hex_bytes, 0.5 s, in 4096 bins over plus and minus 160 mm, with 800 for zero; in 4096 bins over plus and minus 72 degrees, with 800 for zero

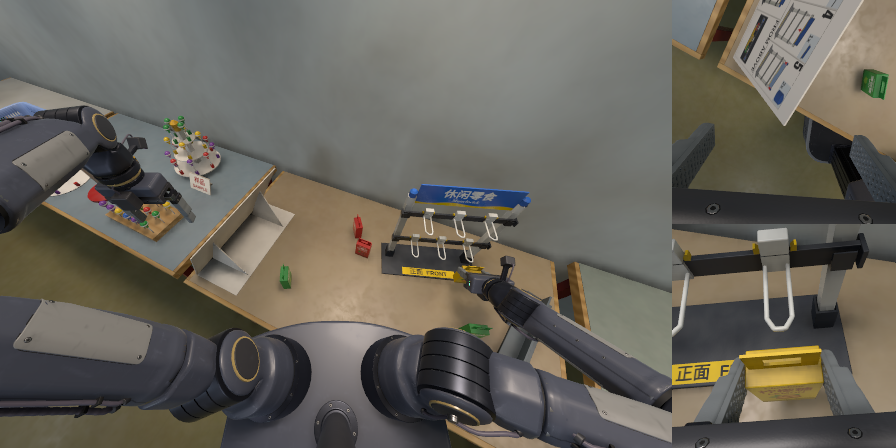R 445 693 301, 8 71 70, 99 0 -11, 55. L -411 428 327, 0 100 0, 100 0 0, 110. Base. Head 0 54. Camera 830, 0 81 58, 100 0 0

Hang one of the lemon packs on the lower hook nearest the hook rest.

8B27FB93E80A7FD80A857805802801800800800000800800800800800
